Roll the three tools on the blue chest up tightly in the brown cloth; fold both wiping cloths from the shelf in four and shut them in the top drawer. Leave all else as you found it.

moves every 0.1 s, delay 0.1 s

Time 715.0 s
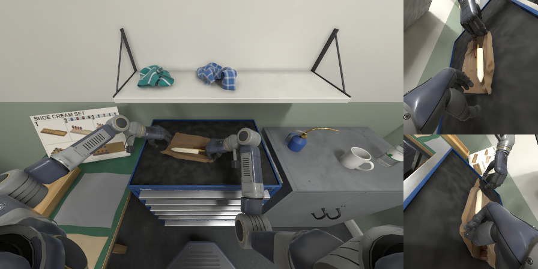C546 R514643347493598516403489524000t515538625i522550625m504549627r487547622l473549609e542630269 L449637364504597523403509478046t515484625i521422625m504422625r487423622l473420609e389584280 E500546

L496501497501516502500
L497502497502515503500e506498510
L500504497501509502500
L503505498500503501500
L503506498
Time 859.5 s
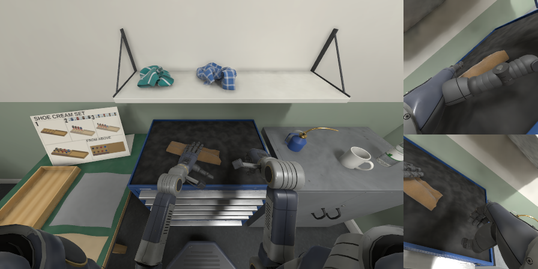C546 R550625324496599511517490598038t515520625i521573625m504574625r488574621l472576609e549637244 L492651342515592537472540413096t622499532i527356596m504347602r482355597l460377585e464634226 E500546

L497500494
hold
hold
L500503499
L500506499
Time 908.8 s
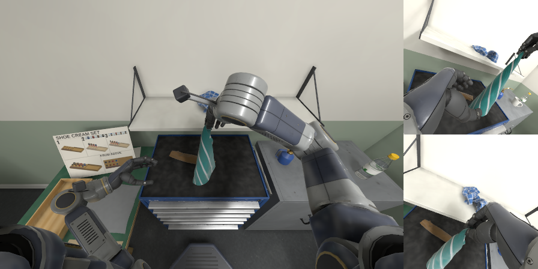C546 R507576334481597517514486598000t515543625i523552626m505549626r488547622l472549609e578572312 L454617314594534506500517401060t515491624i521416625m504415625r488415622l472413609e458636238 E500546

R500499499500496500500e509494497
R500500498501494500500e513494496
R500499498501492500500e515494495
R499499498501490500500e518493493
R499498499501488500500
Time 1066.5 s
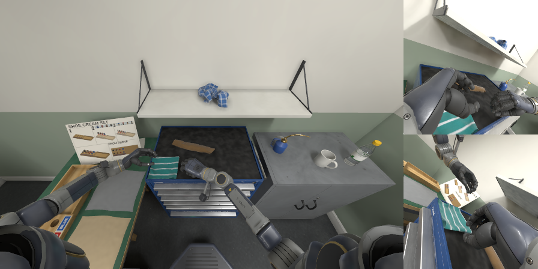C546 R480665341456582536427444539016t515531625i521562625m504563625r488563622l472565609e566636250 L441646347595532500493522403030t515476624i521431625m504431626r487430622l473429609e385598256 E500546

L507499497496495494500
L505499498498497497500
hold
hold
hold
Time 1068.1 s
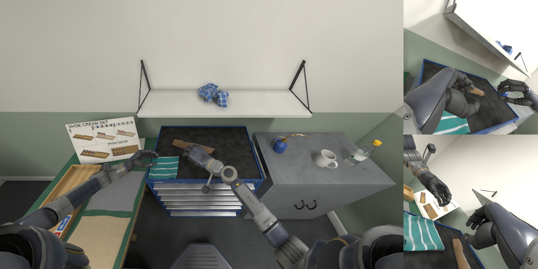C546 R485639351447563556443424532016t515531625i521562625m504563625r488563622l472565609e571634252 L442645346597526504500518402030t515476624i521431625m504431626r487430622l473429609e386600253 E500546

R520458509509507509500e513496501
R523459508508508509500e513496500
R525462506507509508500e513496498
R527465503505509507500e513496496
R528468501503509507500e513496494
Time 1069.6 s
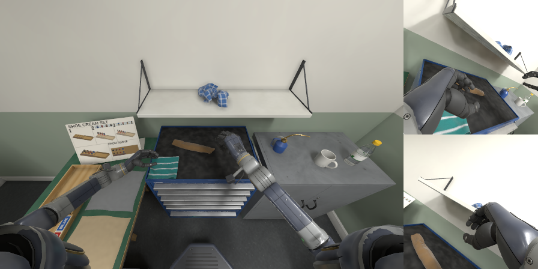C546 R524623352457563564477424560016t515531625i521562625m504563625r488563622l472565609e597624241 L442646346597526504499518402030t515476624i521431625m504431626r487430622l473429609e385600254 E500546

R513522483486500501500e513490489
R511521482487499501500e512490490
R510520482487499502500e511491490
R508518482488499502500e509492490
R506515482490498502500e508492491
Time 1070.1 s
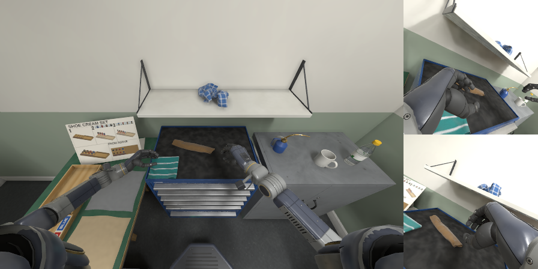C546 R529636342454576546479440577016t515531625i521562625m504563625r488563622l472565609e603619234 L442645347597526504499518402030t515476624i521431625m504431626r487430622l473429609e385600254 E500546

R505513482491498501500e507492491
R504510484492498501500e505494493
R503508486493498502500e504495494
R502506488494499502500e504496495
R501505491496499501500e503497497
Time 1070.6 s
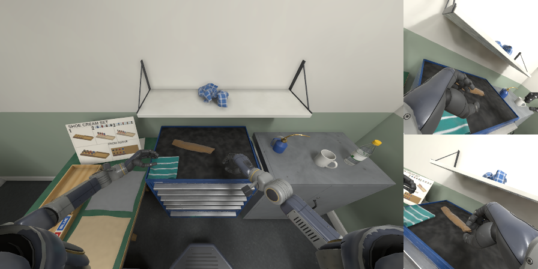C546 R531642334450580533478451584016t515531625i521562625m504563625r488563622l472565609e605615230 L442646347596526504499518402030t515476624i521431625m504431626r487430622l473429609e385600254 E500546

R501503494498499501500e502498498
R501501496e501499500
R501500498499500500500e500500501
Re500500501
hold
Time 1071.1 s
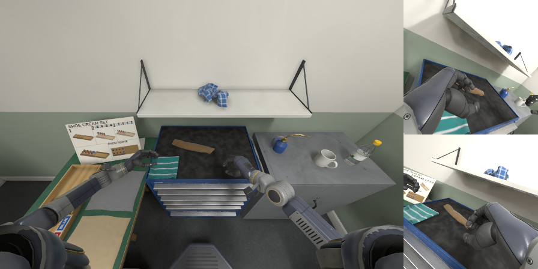C546 R531643332450581531477453586016t515531625i521562625m504563625r488563622l472565609e606615229 L442646347596526504500518402030t515476624i521431625m504431626r487430622l473429609e385600254 E500546

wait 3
R500500499
hold
hold
R500495500
R501489501500501501500e502499504
R502480503498502502500e504498507
R504471506497502503500e501501509
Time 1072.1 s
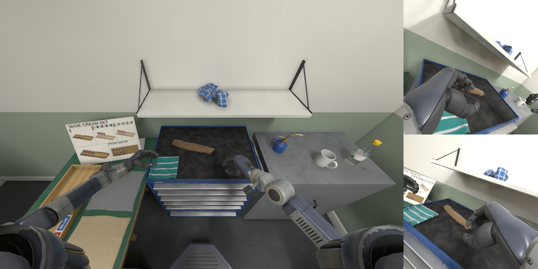C546 R531639333449581531479454586016t515531625i521562625m504563625r488563622l472565609e607615231 L442645347597526504499518402030t515476624i521431625m504431626r487430622l473429609e385600254 E500546

R505465509497502503500e498504513
R505462512497503503500e498504519
R505460515496504504500e499503525
R506461516496504504500e500502529
R508463518496503504500e505495532
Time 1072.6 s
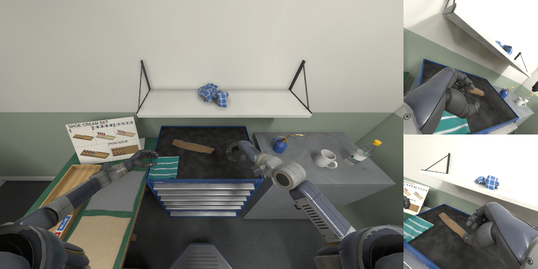C546 R533619340446579528487459590016t515531625i521562625m504563625r488563622l472565609e606616242 L442646347596526504500518402030t515476624i521431625m504431626r487430622l473429609e385600254 E500546

R509464520496503504500e510487535
R509465522496504505500e512481535
R509466523496504505500
R511467524496504505500
R512468525496504505500
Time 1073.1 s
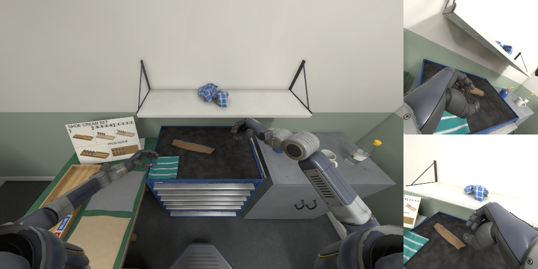C546 R538599352441577525496466594016t515531625i521562625m504563625r488563622l472565609e612605261 L442646346596526504500518402030t515476624i521431625m504431626r487430622l473429609e385600253 E500546

R513470527496504504500
R513473529496504504500e504474527
R512476532495504505500e501475527
R511480535496504505500e497479527
R507488537497504504500e493483527
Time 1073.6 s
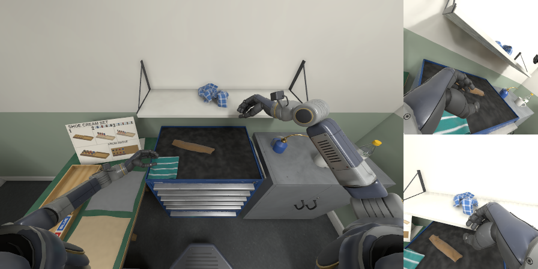C546 R544585370436573522505476597016t515531625i521562625m504563625r488563622l472565609e613592277 L442646346596526504500518402030t515476624i521431625m504431626r487430622l473429609e385600253 E500546

R504495540497503503500e488486528
R501500541e485488528
R499504539
R498507535
R497508529
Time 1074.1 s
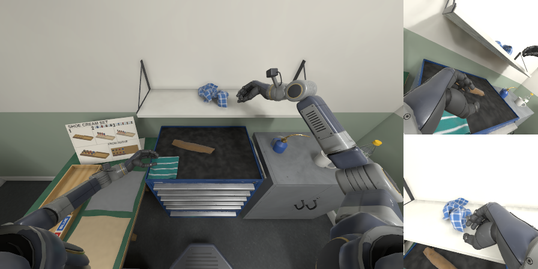C546 R545583392433572521509480598016t515531625i521562625m504563625r488563622l472565609e605586291 L442646346596526504500518402030t515476624i521431625m504431626r487430622l473429609e385600253 E500546

R498507520
R499505511
R500502503
hold
R501500498
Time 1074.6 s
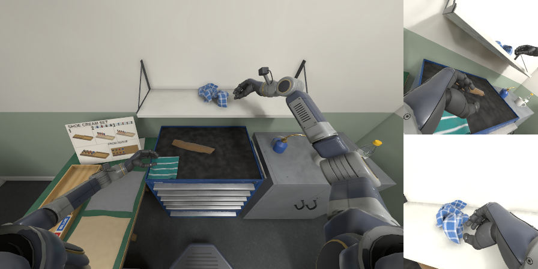C546 R544586400434572521509479597016t515531625i521562625m504563625r488563622l472565609e601585295 L442646346596526504500518402030t515476624i521431625m504431626r487430622l473429609e385600253 E500546

hold
hold
R500501499
R499502499
R498505498
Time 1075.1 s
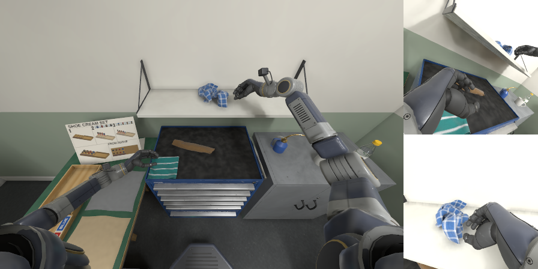C546 R544587401434572522509479597016t515531625i521562625m504563625r488563622l472565609e601586295 L442646346596526504499518402030t515476624i521431625m504431626r487430622l473429609e385600253 E500546

R497508498
R496510499
R495510499e498503500
R493510498e498502501
R492509498
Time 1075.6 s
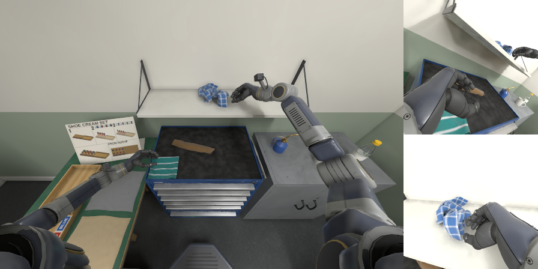C546 R541592401434572522509479597016t515531625i521562625m504563625r488563622l472565609e600588294 L442646346596526504500518402030t515476624i521431625m504431626r487430622l473429609e385600253 E500546

R490508499
R489506499
R488504498
R488503498
R489502499
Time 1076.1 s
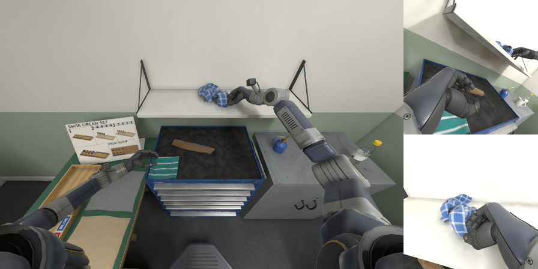C546 R535596401434572522509479597016t515531625i521562625m504563625r488563622l472565609e598590295 L442646346596526504500518402030t515476624i521431625m504431626r487430622l473429609e385600253 E500546

R491500499
R493500498
R496500498
hold
hold
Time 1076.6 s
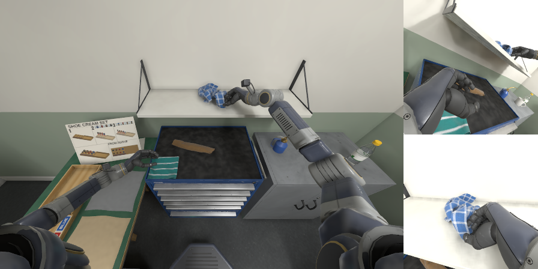C546 R531597401434572522509479597016t515531625i521562625m504563625r488563622l472565609e597590296 L442646346596526504500518402030t515476624i521431625m504431626r487430622l473429609e385600253 E500546

hold
R501499498501501500500
R500499497502502500500
R500499496503503500500
R500499495505504501500
R500499495506505501500e504507493
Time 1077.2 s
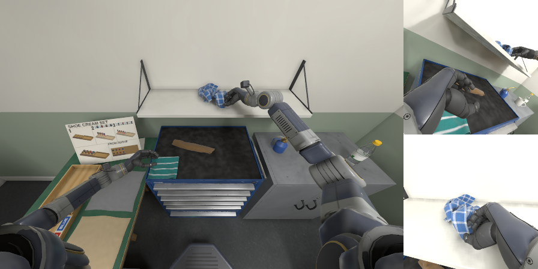C546 R531596400435571527513476596016t515531625i521562625m504563625r488563622l472565609e598592294 L442646346596526504500518402030t515476624i521431625m504431626r487430622l473429609e385600253 E500546

R500499495507506501500
R500499495507507501500
R499500495507506501500
R497499496505504500500
R496499497503503500500
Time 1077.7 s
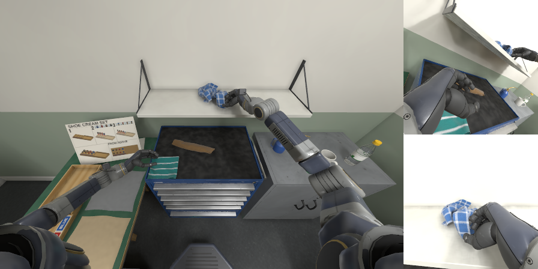C546 R531596399437565542524464590016t515531625i521562625m504563625r488563622l472565609e597599290 L442645346596526504500518402030t515476624i521431625m504431626r487430622l473429609e385600253 E500546

R495499498
R495500498
R496500498
hold
R500499499
